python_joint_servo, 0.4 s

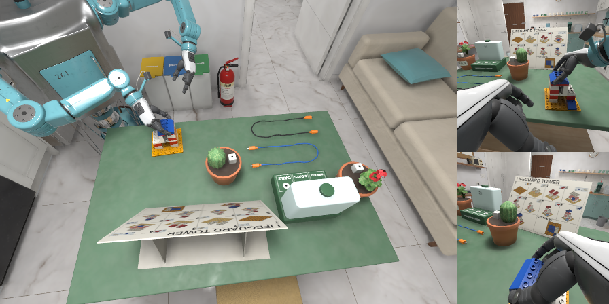R joints 79 -4 -86 85 21 -88 133, 544 135 111, 34 48 -81, 84 -55 2, 43, tips 21 7 125, 15 86 125, 6 45 63. L joints 58 94 -64 119 119 -33 8, 410 301 134, -11 -61 -79, -98 17 0, 53, tips 16 -1 124, 16 -93 125, 6 -44 74. Torso joints 317. Base. Camera 1071 -59 756, -37 37 -85, 70 72 1
right.servo_j([1.375, -0.074, -1.494, 1.488, 0.365, -1.533, 2.315])
right.gripper.move(0.043)
right.move_thumb(0.021, 0.007, 0.125)
right.move_index(0.015, 0.086, 0.125)
right.move_middle(0.006, 0.045, 0.063)
left.servo_j([1.006, 1.639, -1.124, 2.080, 2.084, -0.575, 0.144])
left.gripper.move(0.053)
left.move_thumb(0.016, -0.001, 0.124)
left.move_index(0.016, -0.093, 0.125)
left.move_middle(0.006, -0.044, 0.074)
torso.move(0.317)
base.move(0.000, 0.000, 0.000)

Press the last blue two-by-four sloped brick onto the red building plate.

right.servo_j([1.466, -0.003, -1.509, 1.618, 0.460, -1.585, 2.358])
right.gripper.move(0.054)
right.move_thumb(0.016, -0.001, 0.125)
right.move_index(0.015, 0.092, 0.125)
right.move_middle(0.006, 0.044, 0.073)
left.servo_j([1.006, 1.640, -1.123, 2.082, 2.083, -0.576, 0.146])
left.move_thumb(0.016, 0.000, 0.124)
